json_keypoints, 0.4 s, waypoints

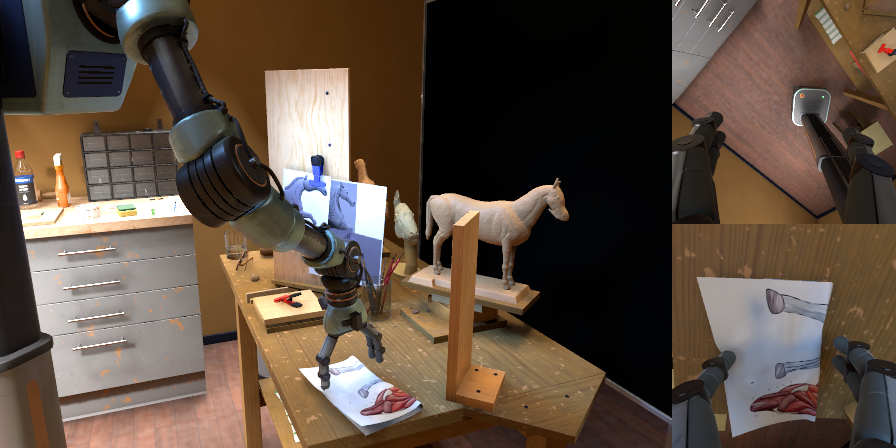R 279 -474 823, 12 -6 -99, 87 -47 13, 108, tips 0 -63 146, 12 62 147, -12 62 147. L 314 326 1378, 0 0 -100, 0 -100 0, 126, tips 0 75 145, 12 -74 147, -12 -74 147. Camera -561 -846 1353, 87 42 -25, 43 -90 -1
{"right": {"points": [264.7, -467.0, 941.5, 223.1, -444.1, 814.0, 334.7, -504.9, 831.1], "thumb": [0.0, -63.3, 145.8], "index": [11.5, 61.9, 147.1], "middle": [-11.5, 62.2, 146.9]}, "left": {"points": [313.8, 326.3, 1497.6, 313.6, 253.4, 1377.5, 313.6, 399.5, 1377.7], "thumb": [0.0, 75.2, 145.4], "index": [11.5, -74.1, 146.5], "middle": [-11.5, -74.1, 146.5]}}

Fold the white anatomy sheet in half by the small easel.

{"right": {"points": [262.6, -467.2, 934.2, 217.8, -440.7, 805.6, 336.6, -511.0, 825.3], "thumb": [0.0, -68.2, 145.8], "index": [11.5, 66.9, 147.1], "middle": [-11.5, 67.0, 146.9]}, "left": {"points": [313.8, 326.2, 1497.5, 313.7, 253.2, 1377.5, 313.7, 399.3, 1377.6]}}
